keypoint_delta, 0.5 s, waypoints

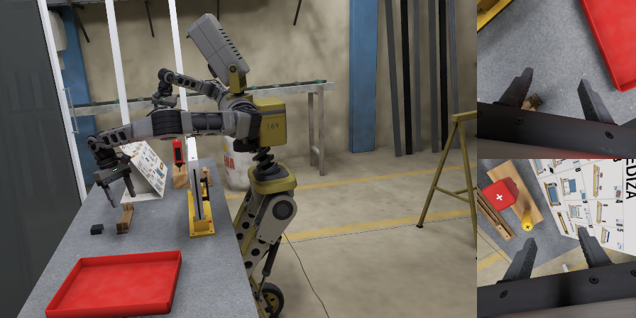R -394 373 1884, -23 97 10, -97 -23 2, 59. L -432 510 1244, 24 97 -6, -63 11 -77, 65. Base. Camera 1436, -2 31 95, 100 8 0

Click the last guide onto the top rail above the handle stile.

R500500500 L472532555453493492508499412 B500500500
